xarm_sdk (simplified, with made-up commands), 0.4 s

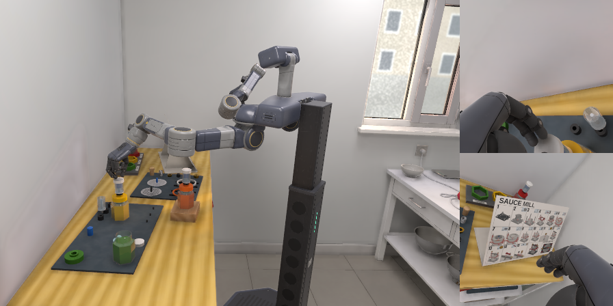R 416 -264 402, 0 0 -100, 100 0 0, 96, tips 15 -12 123, 21 106 124, 4 106 125, -13 107 122, -28 104 102. L 525 472 204, 1 -1 -100, -43 -90 0, 14, tips 15 -32 125, 24 -61 126, 6 -61 125, -10 -40 66, -21 -39 59. Base. Camera -525 1395 739, 48 -83 -30, -86 -51 6
right.set_servo_cartesian([415.8, -263.8, 402.1, -179.9, 0.1, 90.0])
right.set_gripper_position(850)
right.move_thumb(15.0, -12.1, 123.1)
right.move_index(21.1, 105.7, 124.2)
right.move_middle(4.0, 106.3, 125.3)
right.move_ring(-12.5, 106.7, 121.6)
right.move_little(-28.1, 104.4, 102.2)
left.set_servo_cartesian([525.4, 471.5, 204.2, 179.8, -0.4, -25.4])
left.set_gripper_position(121)
left.move_thumb(14.7, -32.5, 124.6)
left.move_index(23.6, -61.4, 125.5)
left.move_middle(6.2, -61.0, 125.3)
left.move_ring(-9.9, -40.1, 65.8)
left.move_little(-21.4, -39.3, 59.4)
base.move(0.0, 0.0, 0.0)

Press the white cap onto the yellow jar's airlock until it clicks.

right.set_servo_cartesian([415.8, -263.7, 402.1, -179.9, 0.0, 90.0])
left.set_servo_cartesian([524.9, 470.8, 202.9, 179.8, -0.4, -25.4])
left.set_gripper_position(126)
left.move_thumb(14.7, -32.6, 124.6)
left.move_index(23.8, -62.1, 125.3)
left.move_middle(6.1, -60.9, 125.2)
left.move_ring(-10.0, -40.1, 65.9)
left.move_little(-21.2, -39.3, 59.5)
base.move(0.0, -0.1, 0.0)
